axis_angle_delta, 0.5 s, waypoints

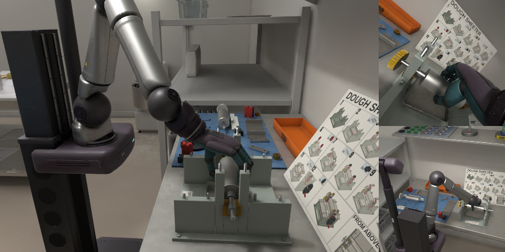R 488 -228 87, 18 -2 -98, 98 0 18, 48, tips 15 14 125, 21 78 126, 4 78 126, -12 79 122, -28 76 109. Base. Camera 450 -843 439, -9 94 -34, 100 8 -2

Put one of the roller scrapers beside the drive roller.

position: -0.1 0.1 0.0; rotation: 0.51 0.83 -0.22 0.1; gripper: 6.0; thumb: 0.1 -0.6 -0.1; index: 0.0 0.7 0.0; middle: 0.0 0.7 0.0; ring: 0.0 0.6 0.0; little: 0.0 1.1 0.0
base: 0.0 0.0 0.0
